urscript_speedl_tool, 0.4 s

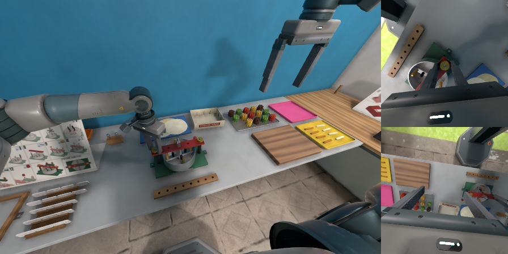R 301 177 407, 0 100 0, -96 0 -28, 128. L -165 471 375, 0 100 1, -90 -1 44, 40. Base. Camera 595, 0 67 75, 100 0 0

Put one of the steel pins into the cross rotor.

speedl(in_tool([0.000, 0.000, 0.000, 0.00, 0.00, 0.00]), a=5) # right
rq_move(0) # right
speedl(in_tool([0.001, 0.004, -0.067, 0.00, 0.01, -0.08]), a=5) # left
rq_move(175) # left
set_base([0.000, 0.000, 0.000])
